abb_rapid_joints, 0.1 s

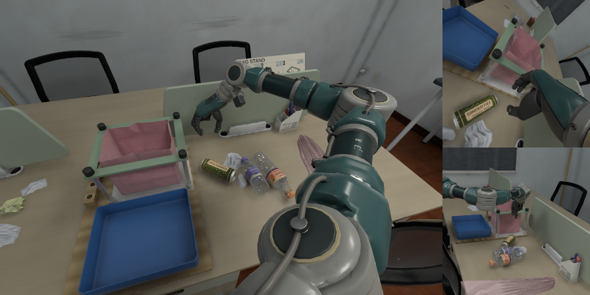R joints 56 87 -58 88 117 -63 -53, 478 -439 962, 1 0 -100, 69 72 1, 40, tips 15 19 125, 24 74 126, 6 74 125, -10 40 66, -21 39 59. Torso joints 679. Base. Head -50 45. Camera 104 -68 1403, 45 -54 -71, -76 -64 0
MoveAbsJ [55.6,87.3,-57.5,88.4,117.1,-62.8,-53.1], vmax, fine, tool0;
g_MoveTo 39.8;
Set_thumb [15.0,19.4,124.6];
Set_index [23.6,74.2,125.7];
Set_middle [6.1,74.2,125.1];
Set_ring [-10.0,40.5,66.2];
Set_little [-21.1,39.3,59.4];
Set_torso [679.5];
Set_base [0.0,0.0,0.0];
Set_head [-49.9,45.0];

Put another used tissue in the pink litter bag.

MoveAbsJ [51.0,87.2,-59.8,80.8,124.5,-65.4,-71.6], vmax, fine, tool0;
g_MoveTo 40.0;
Set_thumb [15.1,19.2,124.6];
Set_index [23.6,74.1,125.7];
Set_ring [-10.0,39.9,65.9];
Set_little [-21.6,39.4,58.9];
Set_base [0.0,-0.1,0.0];
Set_head [-49.8,45.0];
